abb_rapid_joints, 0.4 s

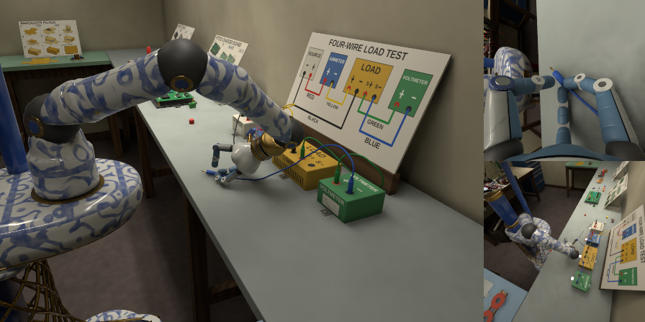R joints 42 63 40 85 -2 84 44, 438 1 12, -53 60 -60, 39 -45 -80, 13, tips 0 -24 134, 9 2 139, -9 2 138. Torso joints 513. Base. Camera 137 -855 474, 36 83 -43, 92 -40 0
MoveAbsJ [41.9,62.9,40.1,85.2,-2.1,83.6,43.8], vmax, fine, tool0;
g_MoveTo 12.6;
Set_thumb [0.0,-24.5,133.9];
Set_index [8.9,2.2,138.6];
Set_middle [-9.0,2.2,138.5];
Set_torso [512.6];
Set_base [0.0,0.0,0.0];

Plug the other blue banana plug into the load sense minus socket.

MoveAbsJ [41.8,63.0,40.0,85.2,-2.2,83.4,43.7], vmax, fine, tool0;
g_MoveTo 3.3;
Set_thumb [0.0,-33.4,133.7];
Set_index [3.4,1.8,132.8];
Set_middle [-3.6,1.7,132.9];
Set_base [0.1,-0.1,0.0];
